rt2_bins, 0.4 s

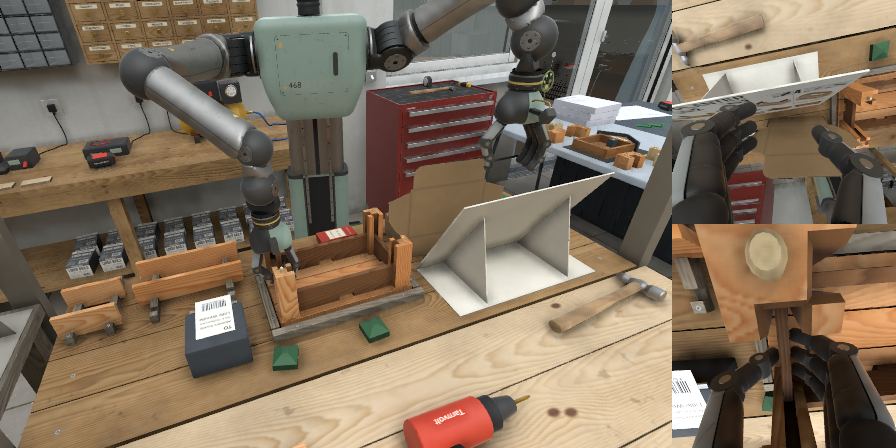R 542 -131 944, -2 4 -100, -26 97 4, 10, tips 0 -14 144, 23 14 147, 0 14 147, -23 14 147. L 541 384 1190, 0 0 -100, 0 -100 0, 64, tips 0 42 145, 23 -40 147, 0 -40 147, -23 -40 147. Base. Camera 1257 -43 1498, -86 7 -51, 10 99 -4

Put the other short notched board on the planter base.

0 128 128 141 128 128 128 207 128 122 128 128 134 128 128 135 128 128 135 128 128 128 128 128 128 128 126 128 128 128 128 128 128 128 128 128 128 128 128 128 128 128
